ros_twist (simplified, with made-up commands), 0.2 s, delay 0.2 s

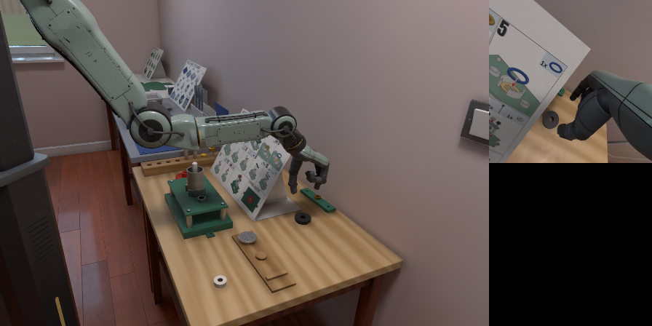R 483 -533 891, 0 2 -100, 69 -72 -1, 42, tips 19 14 148, 20 99 150, 8 52 90, -13 49 79. Base. Camera -500 -677 1397, 86 31 -40, 35 -94 3

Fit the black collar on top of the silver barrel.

twist: {linear: {x: 0.002, y: 0.002, z: -0.142}, angular: {x: 0.00, y: 0.00, z: 0.00}}
gripper: {position: 0.043}
thumb: {thumb_x: 0.000, thumb_y: 0.000, thumb_z: 0.000}
index: {index_x: 0.000, index_y: 0.000, index_z: 0.000}
middle: {middle_x: 0.000, middle_y: 0.000, middle_z: 0.000}
ring: {ring_x: 0.000, ring_y: 0.000, ring_z: 0.000}
cmd_vel: {linear: {x: 0.000, y: 0.000}, angular: {z: 0.00}}
